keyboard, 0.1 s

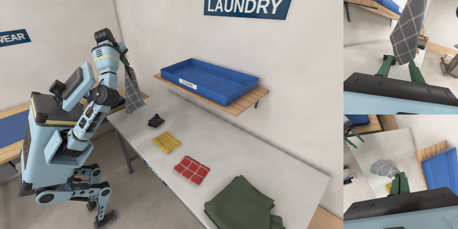R -297 345 1017, 28 84 46, 73 -50 47, 2. L -477 650 1136, 91 7 -41, -41 -1 -91, 45. Base. Camera 860, -3 59 80, 100 6 0

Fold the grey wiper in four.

-
